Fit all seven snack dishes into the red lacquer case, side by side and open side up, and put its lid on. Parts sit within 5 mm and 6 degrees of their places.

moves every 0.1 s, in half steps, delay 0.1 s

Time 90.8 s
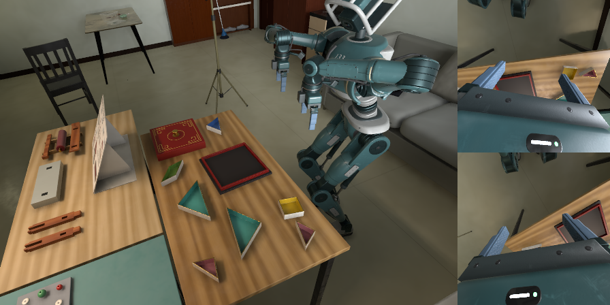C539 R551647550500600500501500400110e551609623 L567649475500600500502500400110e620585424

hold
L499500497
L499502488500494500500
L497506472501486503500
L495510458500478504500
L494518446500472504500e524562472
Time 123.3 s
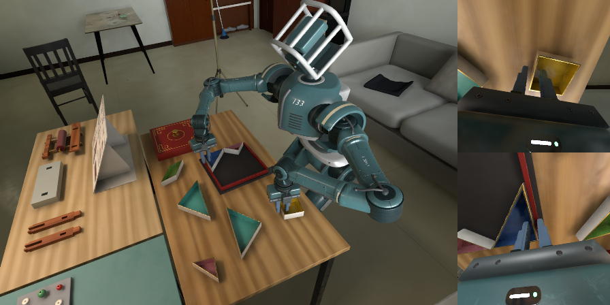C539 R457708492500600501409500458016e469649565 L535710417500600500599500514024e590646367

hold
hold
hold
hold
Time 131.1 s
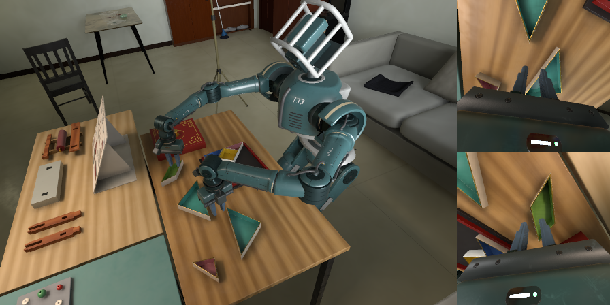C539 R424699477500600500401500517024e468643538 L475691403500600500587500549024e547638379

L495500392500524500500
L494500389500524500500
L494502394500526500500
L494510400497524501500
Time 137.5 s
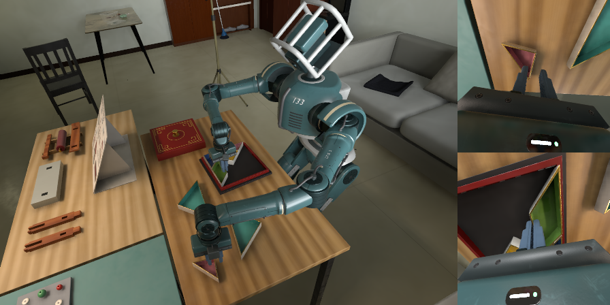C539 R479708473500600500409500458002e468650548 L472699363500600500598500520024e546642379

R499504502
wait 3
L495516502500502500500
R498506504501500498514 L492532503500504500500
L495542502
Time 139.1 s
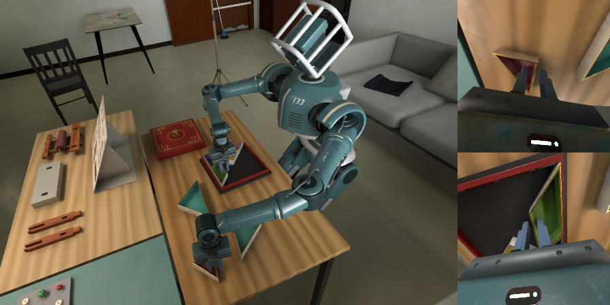C539 R479709474500600500409500458016e468650548 L471710364500600500598500518023e544647381

hold
hold
hold
hold
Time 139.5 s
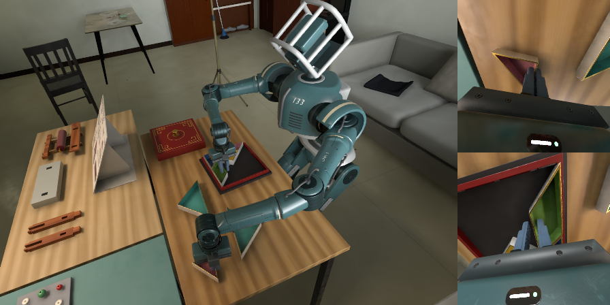C539 R479709474500600500409500458016e468650548 L471710364500600500598500518002e544647381

hold
R500478500 L500478500
R500452500500500500508 L499452502
R498426504 L500428515502502501500
R495416513 L503420534502504501500
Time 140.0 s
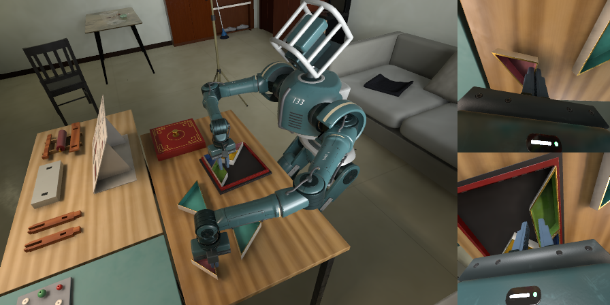C539 R479702474500600500409500458024e468648548 L471704364500600500598500518002e545645380

R481420535500502500500 L507436561500508500500
R469436561 L512460587501512498500
R458462580500504500500 L512482602501514498500
R456486592500506500500 L512492607502514501500
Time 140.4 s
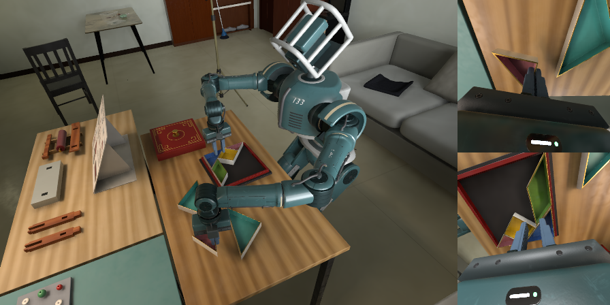C539 R474686483500600500409500459024e467640555 L473692379500600500599500511002e548640378

R454498596 L514500607502514501500
R452502595502504501500e513504553 L514500607503514499500e492494503
R451502592502506501500e527506582 L513500609501514498500
R452502595498506499500e535502584 L514500607501516498500
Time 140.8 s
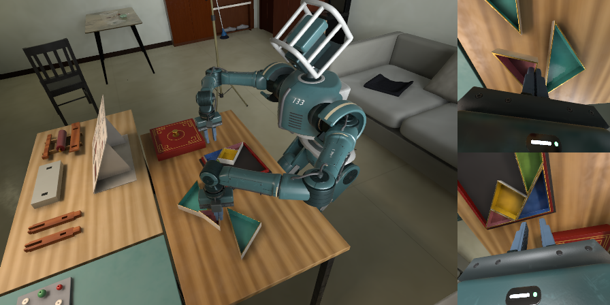C539 R464686503500600501407500463024e471640575 L477692402500600500600500500002e549639377

R454500596498506499500e539498579 L514498607502516501500
R453500593 L513498609502514501500
R458504582502504501500 L512500607502514501500
R465510570502504501500 L514500607501514498500
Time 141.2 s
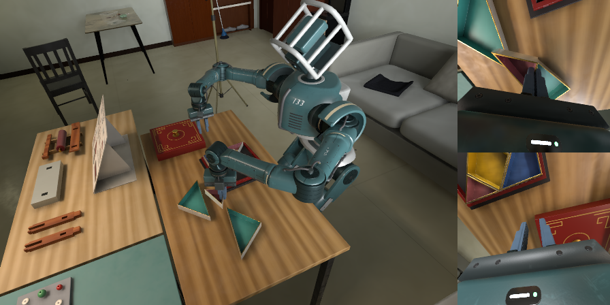C539 R454686523501600499406500466024e479641592 L480692424500600500599500489002e544639381

R476516548 L514500607501514498500
R486518529500502500500 L514498607500514500500
R494512510 L514498607502514501500
L515498606502514501500
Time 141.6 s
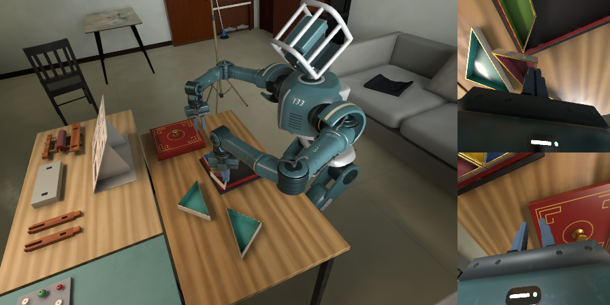C539 R450689533501600500405501468024e484642598 L483692447500600499598500479002e534639389

R500502500 L514500607502516501500e453496556
L513500605500514500500e452494565
R500500500 L512504596500512500500e459496563
Re498500499 L510510580500510500500
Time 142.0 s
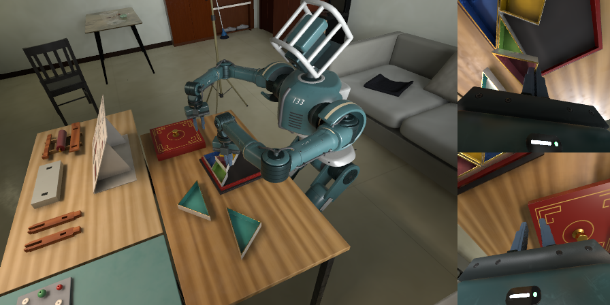C539 R449689533500600500405500468024e484641599 L487692470500600500595500469002e524638401

L508514553500508500500
L505514530502506501500
L503514514
hold
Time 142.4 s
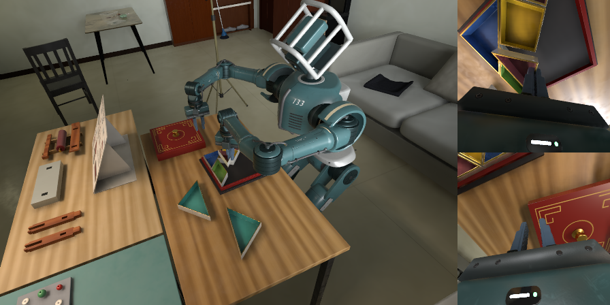C539 R449689532500600500405500468024e484641599 L488695480500600500593500463002e519639410

L500500500
hold
hold
L499508497
L498518495497498501500
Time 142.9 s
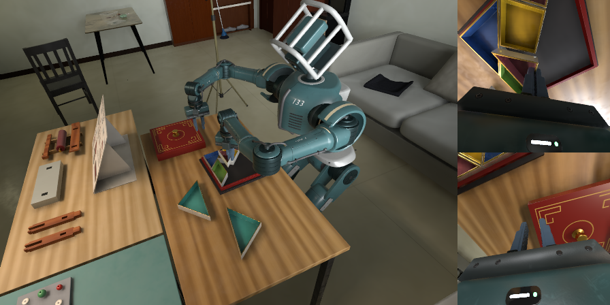C539 R449689532500600500405500468024e484641599 L488695480500600500593500463002e519639410

L498522495
L499520497
L500522500
L500526500
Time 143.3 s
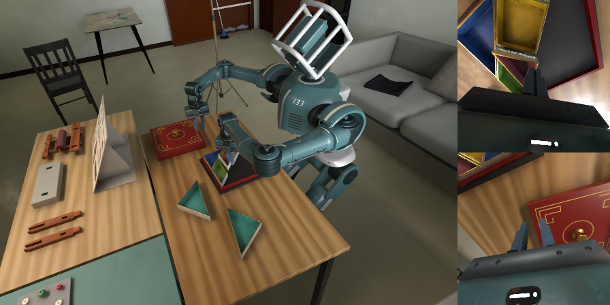C539 R449689533500600500405500468024e484641599 L488700479500600499593500464002e519641410

L500526500
L500524500
L499520502
L497514501
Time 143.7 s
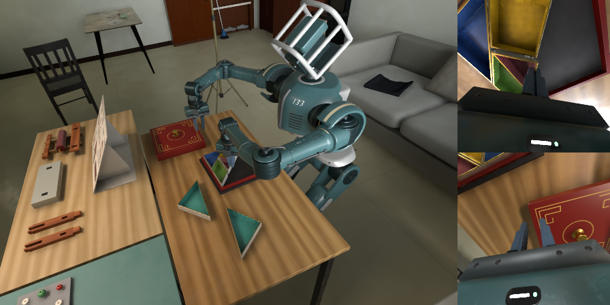C539 R449689532500600500405500468024e484641599 L488705479500600499593500464002e519644410

L497510501
L498506499
L498504499
hold
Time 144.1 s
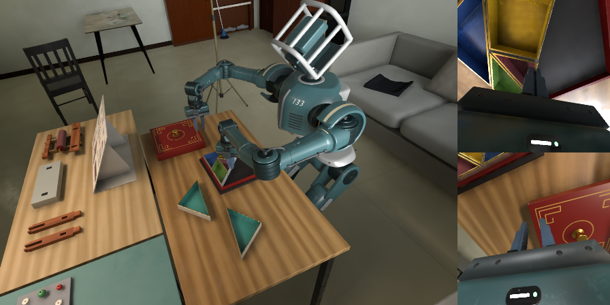C539 R449689532500600500405500468024e484641599 L487707479500600499593500464002e518645411

hold
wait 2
L500500500500500500514
hold
hold
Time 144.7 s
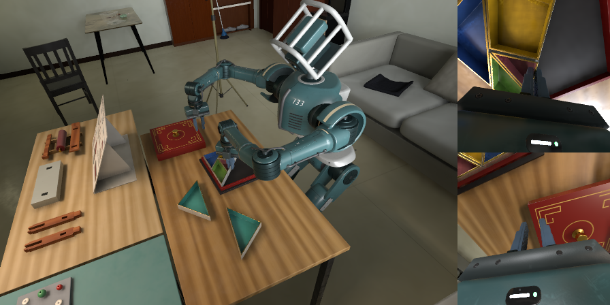C539 R449689532500600500405500468024e484641599 L487707479500600499593500464009e518645411

hold
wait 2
L500488500
L500464500
R501500487 L501436498500500500508
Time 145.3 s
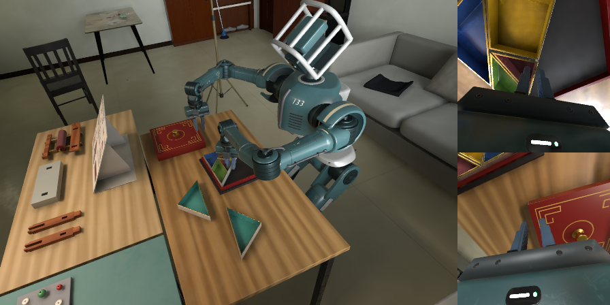C539 R449689532500600500405500468024e484641599 L487707479500600499593500464016e518645411

R504502465 L500414494500498500500
R506502438 L503412471500494500500
R506502416 L509428437500488500500
R506504401 L514452408500484500500
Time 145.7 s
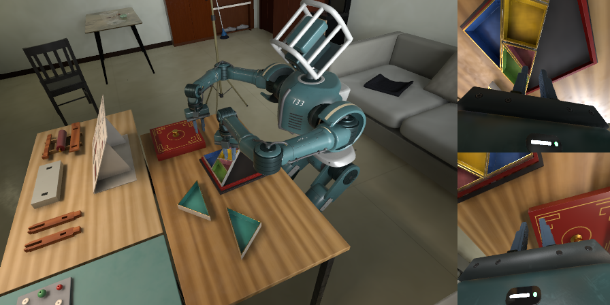C539 R450690526500600500405500468024e480642594 L488691477499600499594500466024e520637408

R509504393 L517478397501482498500
R510504392 L519496391501480498500
R509504389 L519502387500478500500
R508504391 L518502388500480500500
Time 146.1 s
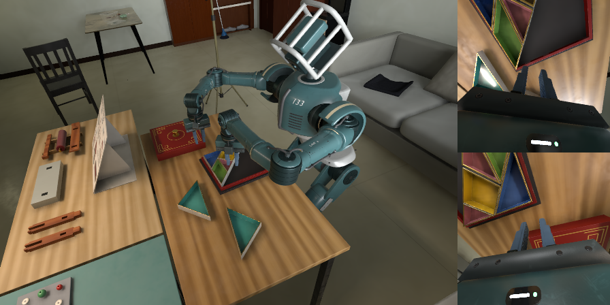C539 R452690503500600500405500468024e471642575 L491684456500600499598500479024e531634392

R508504391 L518500388500480500500
R508504391 L520500389500480500500
R508504391 L520500389498478499500
R509504389 L520500389499478497500
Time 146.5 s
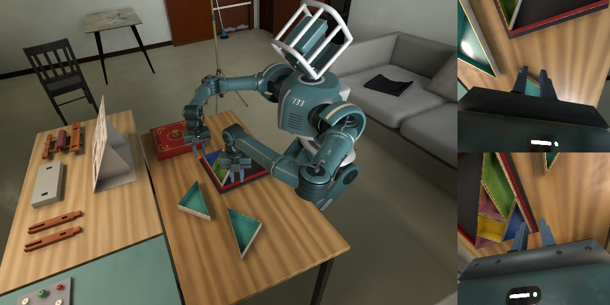C539 R453691480500600500405501468024e467643554 L494684432499600500600501494024e548636378

R508504391 L518502388501480498500
R509504393 L518502388500480500500e572496473
R508504391 L518500388498480499500e567494478
R508508397 L517500395500480500500
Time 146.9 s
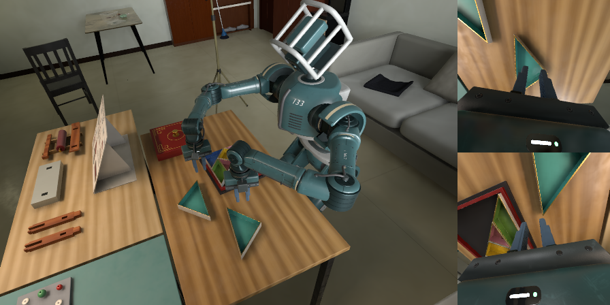C539 R455692457500600500405501468024e470643530 L498685408500600500600500509024e564637371

R506516412 L517506405500482500500
R503524434 L513514427498486499500
R501528461 L507518456498492499500
R501522483 L503516477
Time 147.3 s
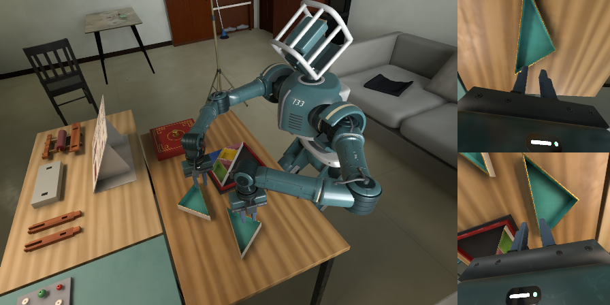C539 R457696437500600500405500468024e480644508 L502686387500600500597499523024e575638368

R500510496 L501508492
hold
hold
hold
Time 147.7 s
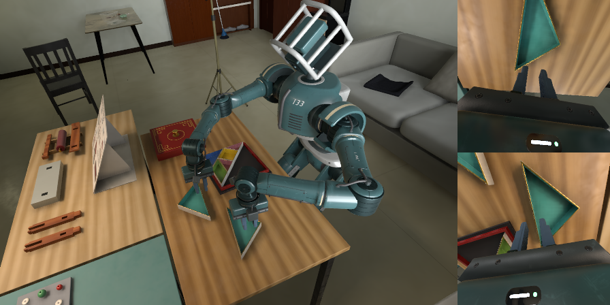C539 R457698436500600500405500468024e480644507 L502688386500600500597499523024e575639368

hold
R497518501500502500500
R497536503
R497546503 L500500500500498500500
R498546504
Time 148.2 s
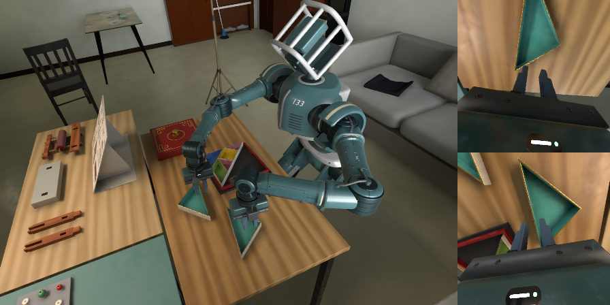C539 R456702436500600500405500469024e480646507 L502688386500600500597499523024e575639368

R500538500 L500500500
R500530500
R500514500
R500506500500502500500
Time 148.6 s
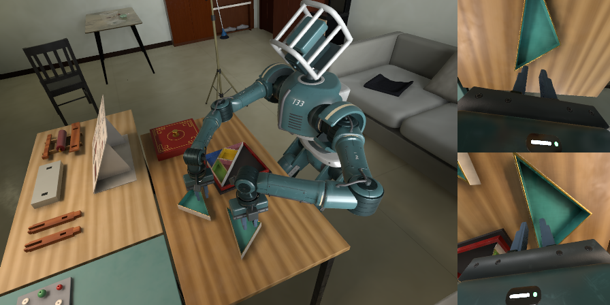C539 R456710436500600500405500469024e481650507 L502688386500600500597500524024e575639368

hold
R500500500500500500476
hold
hold
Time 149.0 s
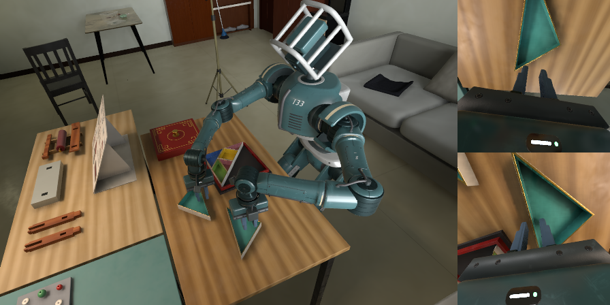C539 R456711436500600500405500469023e481651507 L502688386500600500597500524024e575639368

hold
hold
hold
hold
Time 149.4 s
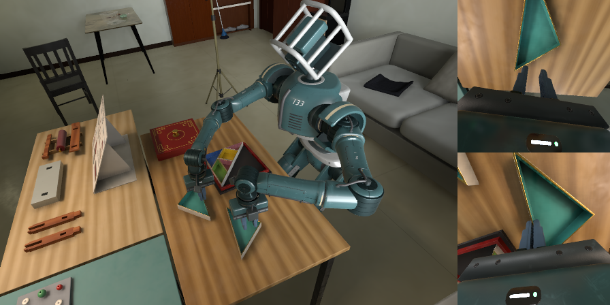C539 R456711436500600500405500469003e481650507 L502688386500600500597500524024e575639368

hold
R500476500
R501452503
R513428512
R526420526500498500500 L499500502
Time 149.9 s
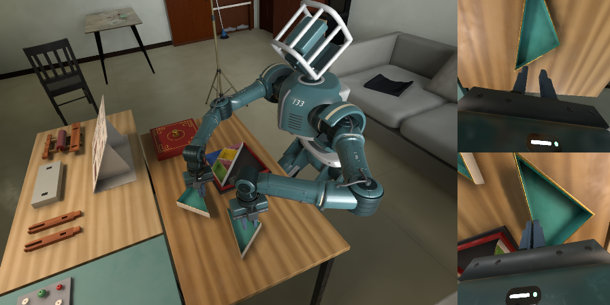C539 R457704437500600500405500469003e480648508 L502688386500600500597499524024e575639368

R543436548500496500500 L491498507
R561464566500496500500 L482498512
R572484577501496498500 L482498512
R576494579501496498500 L488502508
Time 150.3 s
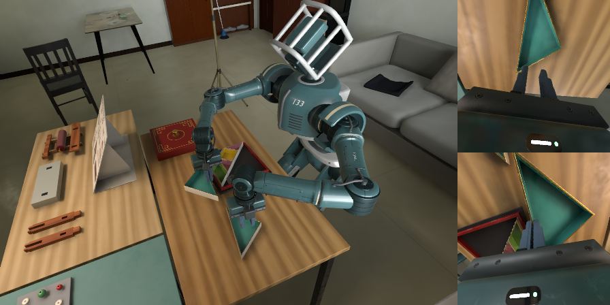C539 R467693448499600499406499467003e473643521 L499688387501600500597499524024e573638368

R576500579501496498500 L494502504
R574502578501496498500
R575500581500494500500
R578500580502494501500 L500500500
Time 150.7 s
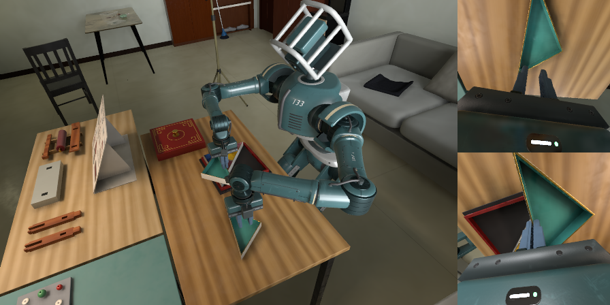C539 R483693465500600499407500464003e468644536 L498688388501600500597499524024e571638369

R576500579503496499500
R574500578501496498500
R575500581500496500500
R574502578500496500500
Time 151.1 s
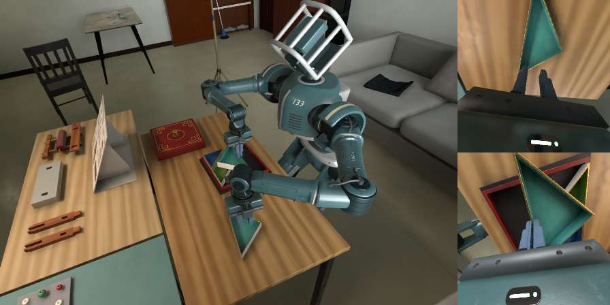C539 R498693481500600499408499461003e467645548 L498688388500600500597499524024e571638369

R567506569501496498500
R558510559501496498500
R542516541
R523518523
